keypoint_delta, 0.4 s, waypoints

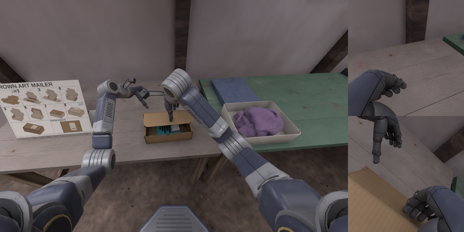R -19 429 396, 2 99 -11, -14 12 98, 59, tips 15 10 124, 21 84 125, 4 84 125, -12 84 122, -27 86 109. L -154 490 565, 58 81 0, 0 0 -100, 96, tips 15 9 124, 21 -102 125, 4 -102 125, -12 -103 122, -28 -101 104. Base. Head 0 48. Camera 624, 0 75 67, 100 0 0

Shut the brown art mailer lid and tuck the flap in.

R500500499500500505501498496t500500500i500501500m500500500r500500500l500500500 L571550529499501507497499497t500500500i500500500m500500500r500500500l500499499 B500500500 E499500
